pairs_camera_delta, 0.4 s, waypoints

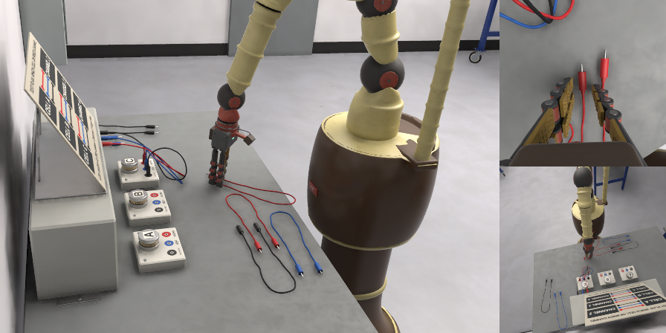R -97 34 1781, -16 85 50, 38 -42 83, 30. Base. Camera 1736, 8 -88 -48

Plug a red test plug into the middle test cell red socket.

position x=-1 y=+9 z=+5 rotation rx=-0.1 ry=+0.0 rz=+0.1 | base forward=+0 left=+0 turn_left=+0.0
